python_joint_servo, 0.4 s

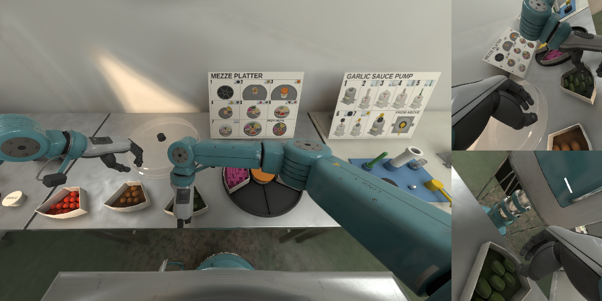R joints 72 -8 -90 77 99 -81 -108, 294 134 65, 6 27 -96, -99 -7 -9, 16, tips 15 31 124, 24 62 125, 6 62 125. L joints 41 85 -41 129 82 -49 -1, 400 290 173, 0 0 -100, -73 68 0, 16, tips 15 -31 124, 24 -63 125, 7 -62 125. Torso joints 297. Base. Head 0 52. Camera 148 0 566, 62 0 -78, 0 -100 0
right.servo_j([1.253, -0.136, -1.562, 1.339, 1.722, -1.419, -1.886])
right.gripper.move(0.016)
right.move_thumb(0.015, 0.031, 0.124)
right.move_index(0.024, 0.062, 0.125)
right.move_middle(0.006, 0.062, 0.125)
left.servo_j([0.708, 1.486, -0.718, 2.258, 1.432, -0.858, -0.013])
left.gripper.move(0.016)
left.move_thumb(0.015, -0.031, 0.124)
left.move_index(0.024, -0.063, 0.125)
left.move_middle(0.007, -0.062, 0.125)
torso.move(0.297)
base.move(0.000, 0.000, 0.000)
head.move(0.000, 0.901)

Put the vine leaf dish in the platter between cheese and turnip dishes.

right.servo_j([1.210, -0.144, -1.586, 1.288, 1.692, -1.397, -1.933])
head.move(0.001, 0.901)
